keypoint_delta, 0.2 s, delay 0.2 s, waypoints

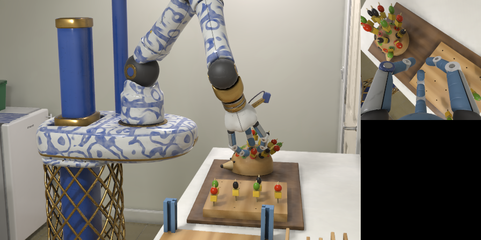R 192 374 1430, 35 85 39, -2 43 -90, 26, tips 0 -21 146, 18 10 146, -18 10 147. Base. Camera 503, 0 20 98, 100 1 0

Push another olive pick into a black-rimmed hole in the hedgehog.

R503488485500522461500505465t500500500i499500500m501500500 B500500500
